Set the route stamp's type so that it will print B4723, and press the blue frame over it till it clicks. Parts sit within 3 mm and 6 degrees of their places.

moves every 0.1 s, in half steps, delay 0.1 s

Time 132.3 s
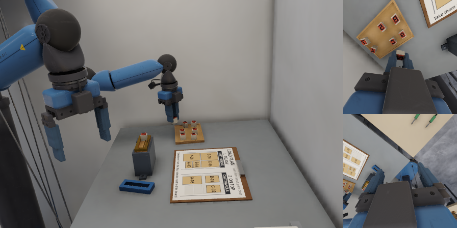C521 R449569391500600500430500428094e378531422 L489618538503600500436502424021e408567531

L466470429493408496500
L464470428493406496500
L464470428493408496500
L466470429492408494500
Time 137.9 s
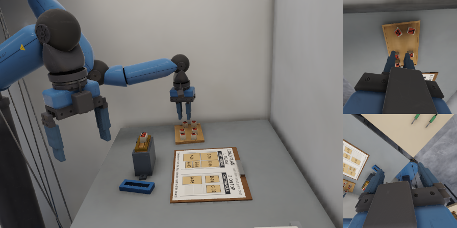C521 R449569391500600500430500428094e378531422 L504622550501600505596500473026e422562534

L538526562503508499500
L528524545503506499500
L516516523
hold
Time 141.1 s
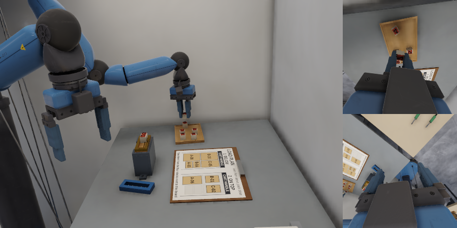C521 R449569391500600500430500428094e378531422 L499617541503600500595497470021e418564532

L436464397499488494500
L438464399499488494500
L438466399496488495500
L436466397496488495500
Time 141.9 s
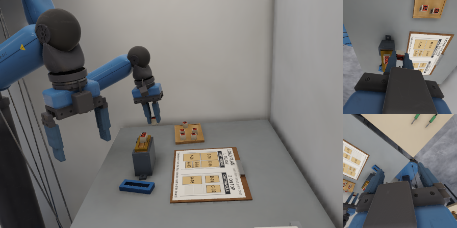C521 R449569391500600500430500428094e378531422 L473603499512599500598488486021e396570525

L459484432498490496500
L468490447498492496500
L481500468497494498500
L491508482
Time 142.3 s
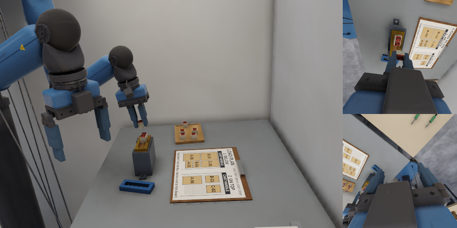C521 R449569391500600500430500428094e378531422 L465600486516599500599484494021e392570524

L496526492
L498540499
L500546500
L500540500
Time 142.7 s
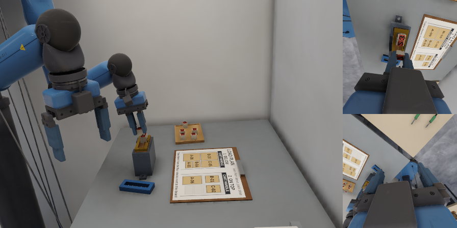C521 R449569391500600500430500428094e378531422 L464608484515599499599485494021e390570525

L499522502
L499506502
L500500500
hold
hold
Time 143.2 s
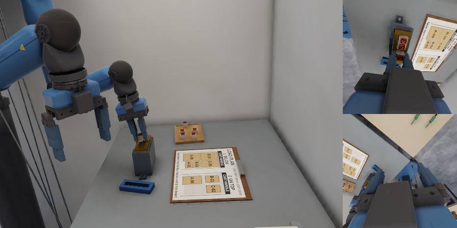C521 R449569391500600500430500428094e378531422 L464611484515599499599485494021e389570526

L502502504
L503506507
L501508506
L499508502
L497504501
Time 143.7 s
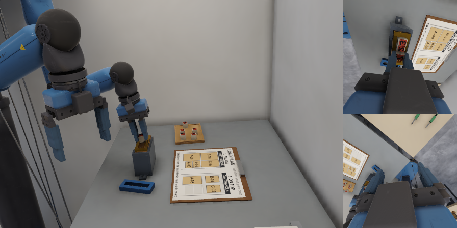C521 R449569391500600500430500428094e378531422 L465612485515599499599485494021e389570526

L496502499501500503500
L497504501501500513500
L501508503502500523500
L503510502501500520500
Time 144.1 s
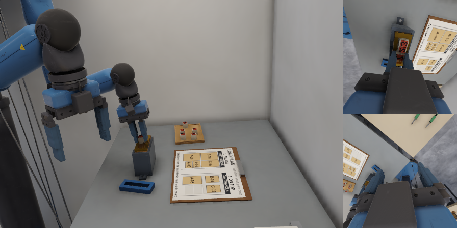C521 R449569391500600500430500428094e378531422 L464613485511599499599489494021e390570525

L503508502500500514500
L502504501
hold
hold
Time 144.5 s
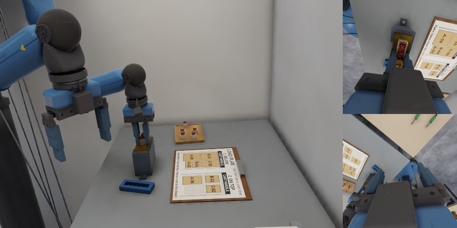C521 R449569391500600500430500428094e378531422 L465615485500600500600500494021e395570523

L500500500500500500513
hold
hold
hold
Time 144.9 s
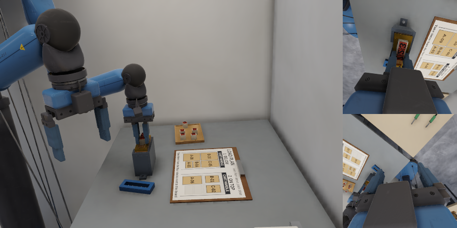C521 R449569391500600500430500428094e378531422 L465615485500600500600500494025e395570523

hold
hold
L499490502
L499474502
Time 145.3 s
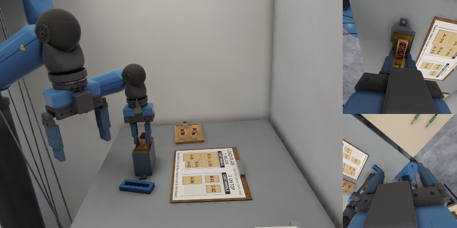C521 R449569391500600500430500428094e378531422 L465615485500600500600500494034e395570523

L508466517500502500496
L524472547500506500500
L537486575500516500500
L543502594500526500500
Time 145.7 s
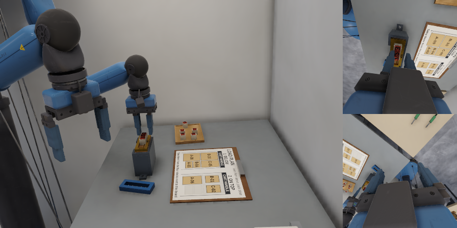C521 R449569391500600500430500428094e378531422 L469609495500600499599500488030e397570524

L548514601500532500500
L548520604503536499500
L548522601503538499500
L548522601501538498500
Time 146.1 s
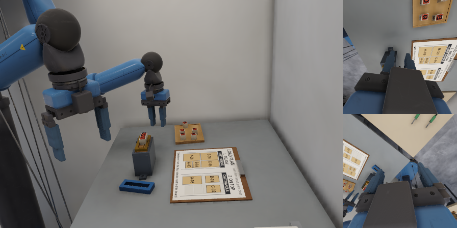C521 R449569391500600500430500428094e378531422 L478612515500600500594500466030e400569526

L548526601501538498500
L548528601501538498500
L547530599501538498500
L547532599503538499500
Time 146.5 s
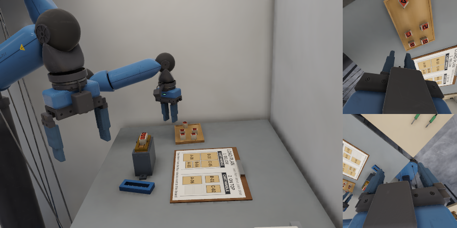C521 R449569391500600500430500428094e378531422 L490619539500600499579499438030e411567532

L544532592502538501500
L539530582500536500500
L530530563501528498500
L521528545501520498500
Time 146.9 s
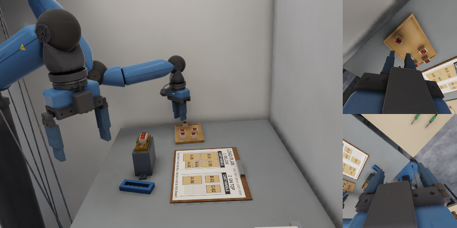C521 R449569391500600500430500428094e378531422 L499626557500600499560500420030e421562538

L514520526501512498500
L505508511
hold
hold
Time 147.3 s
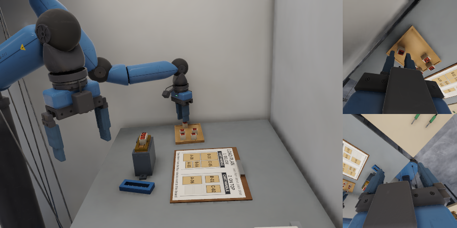C521 R449569391500600500430500428094e378531422 L500629561500600500556500417030e424561540

hold
hold
L503504499500522500500
L501510498500540500500
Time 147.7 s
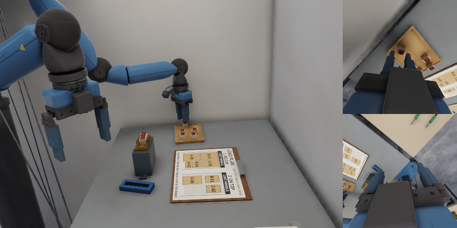C521 R449569391500600500430500428094e378531422 L500629561500600500554500416030e424561540

L501518498500528500500
L500524500
L500524500500502500500
L498522499500500500485
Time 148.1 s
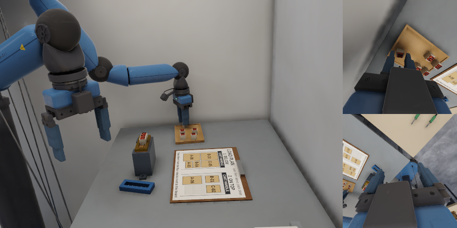C521 R449569391500600500430500428094e378531422 L501633560500600500539500408030e425560540

L498512499
hold
L500500500
L500496500
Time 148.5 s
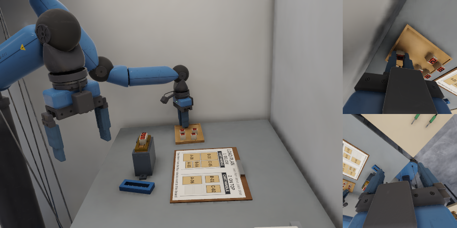C521 R449569391500600500430500428094e378531422 L501635560500600500539500408021e425560540

L500480500
L498460499500500500490
L489446481500498500490
L478442457500494500490
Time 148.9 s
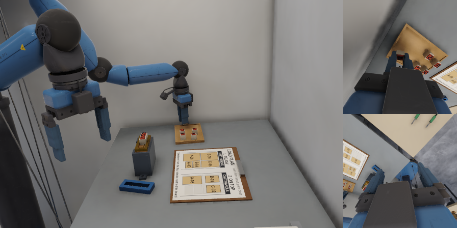C521 R449569391500600500430500428094e378531422 L500628559500600500540500408021e423562539

L467446427501484498500
L457454402499474497500
L451458390498466496500
L449460389496458495500
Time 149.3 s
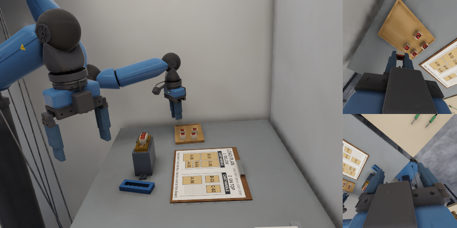C521 R449569391500600500430500428094e378531422 L491617539503600500555499417021e411567531

L451462390496456495500
L449464392496456495500
L449464389496454495500
L449464389494454494500
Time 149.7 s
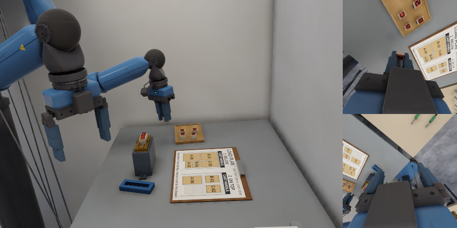C521 R449569391500600500430500428094e378531422 L482610519507600500577495436021e402569528

L451466390494454494500
L452468391494456494500
L455472398493456496500
L461476411492456494500
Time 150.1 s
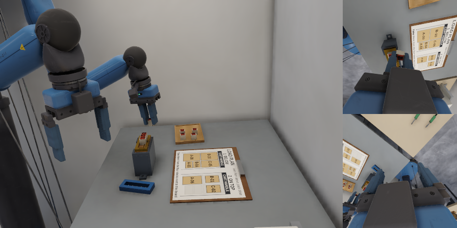C521 R449569391500600500430500428094e378531422 L471602495512599500593489466021e395570525

L468484428492460494500
L475490447493468496500
L487500470497482498500
L496510485497492501500
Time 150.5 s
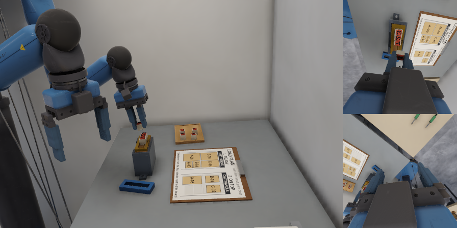C521 R449569391500600500430500428094e378531422 L465599481516599499598484492021e393570523

L499528494
L498542499
L499546502
L499540502
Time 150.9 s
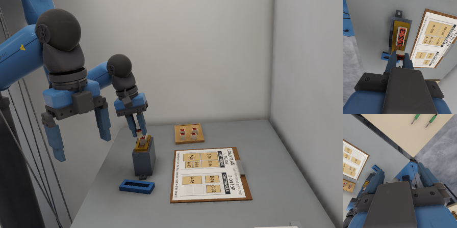C521 R449569391500600500430500428094e378531422 L464608480515599499599485494021e391570524

L500524500
hold
hold
hold
hold
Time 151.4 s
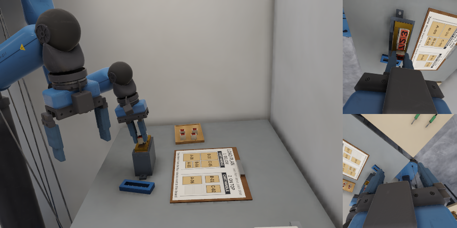C521 R449569391500600500430500428094e378531422 L464611480515599499599485494021e391570524

L499502504
L500506507
L498508506
L498508503
L497506501
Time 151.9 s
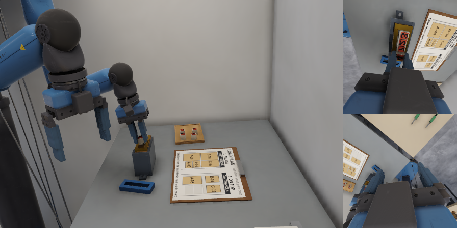C521 R449569391500600500430500428094e378531422 L464612481515599499599485494021e390570525

L496504499502500504500
L497504501501500513500
L502508501500500522500
L503508502501500520500
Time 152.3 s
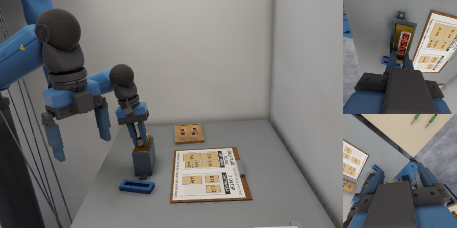C521 R449569391500600500430500428094e378531422 L464613481509600499599491494021e393570523

L503508502501500513500
L502504501500500507500
hold
hold
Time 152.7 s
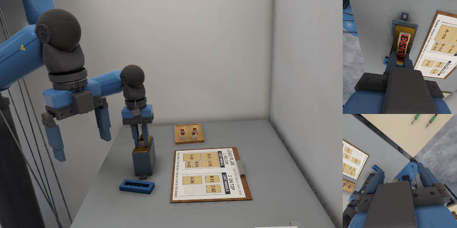C521 R449569391500600500430500428094e378531422 L464615481500600500600500494021e397569522

hold
L502500501500500500513
hold
hold
hold
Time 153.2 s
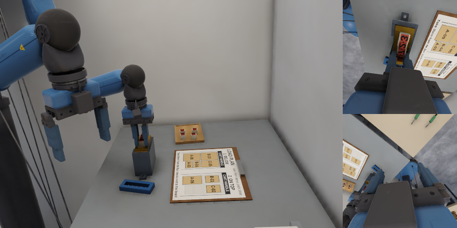C521 R449569391500600500430500428094e378531422 L464615481500600500600500494029e397569521

hold
hold
L497498501
L497484501
